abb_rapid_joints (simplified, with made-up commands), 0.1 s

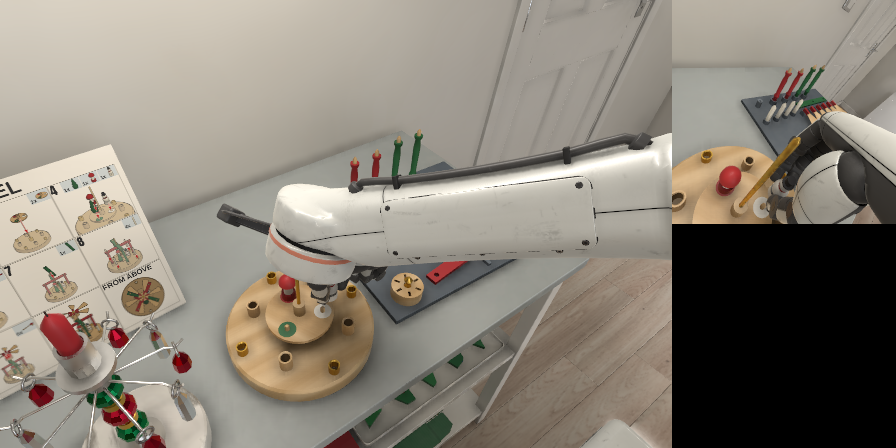R joints -36 6 109 -63 80 93, 550 189 113, 11 8 -99, 50 -86 -1, 16, tips 22 47 176, 34 83 178, 8 84 178, -15 60 79, -32 59 72. Torso joints 395. Base. Camera 188 417 644, 61 -40 -68, -55 -84 1
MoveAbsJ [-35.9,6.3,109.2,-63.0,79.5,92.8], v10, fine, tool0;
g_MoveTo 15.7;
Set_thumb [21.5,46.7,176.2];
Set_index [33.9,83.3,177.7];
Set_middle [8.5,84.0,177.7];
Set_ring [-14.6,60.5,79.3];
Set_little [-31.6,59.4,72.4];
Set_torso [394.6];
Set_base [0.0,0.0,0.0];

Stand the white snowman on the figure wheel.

MoveAbsJ [-35.8,6.5,108.8,-61.8,79.2,92.5], v50, fine, tool0;
g_MoveTo 1.3;
Set_thumb [21.7,54.6,174.2];
Set_index [33.3,79.9,176.7];
Set_middle [9.2,80.3,176.8];
Set_ring [-14.2,60.1,79.7];
Set_little [-30.6,59.4,72.9];
